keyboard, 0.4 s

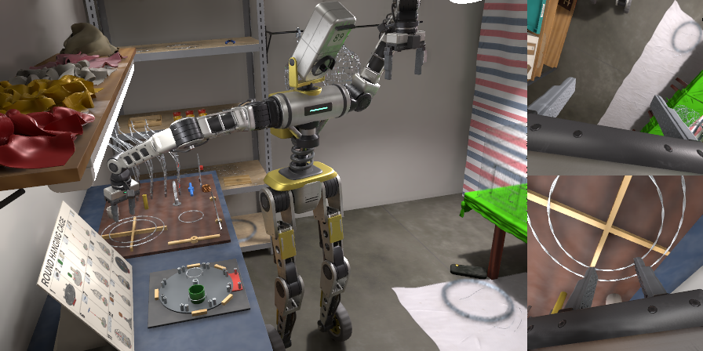R -539 711 1418, -14 98 13, -66 0 -75, 54. L 418 260 1395, 0 100 0, 89 0 46, 110. Base. Camera 791, -2 38 92, 100 6 0

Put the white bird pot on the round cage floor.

R> a62 r1 w82 i1 e5 j2
